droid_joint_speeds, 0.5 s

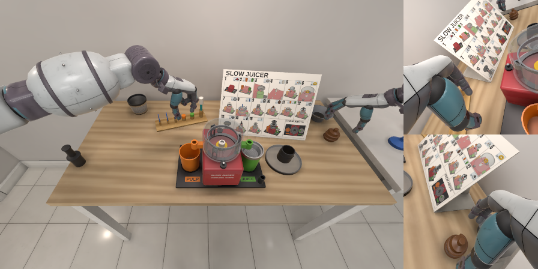R joints 71 63 -41 64 100 -66 -54, 760 -627 106, 0 2 -100, 77 64 1, 95, tips 21 0 153, 34 115 155, 9 116 155. L joints 98 45 -78 104 74 -56 11, 735 63 189, -3 -3 -100, -66 75 0, 28, tips 22 -23 154, 23 -87 155, 8 -54 93. Torso joints 465. Base. Head 0 48. Camera 203 0 642, 67 0 -74, 0 -100 0

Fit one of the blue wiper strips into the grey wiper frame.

[0.00, 0.00, 0.00, 0.00, 0.00, 0.00, 0.00, 0.20, 0.000, 0.000, 0.000, 0.000, 0.000, 0.000, 0.000, 0.000, 0.000, -0.13, -0.13, 0.11, -0.70, 0.63, 0.11, -1.25, 0.95, 0.000, -0.021, -0.002, 0.003, 0.022, -0.002, 0.000, 0.000, -0.002, -0.002, 0.000, 0.000, 0.000, 0.00, 0.00]
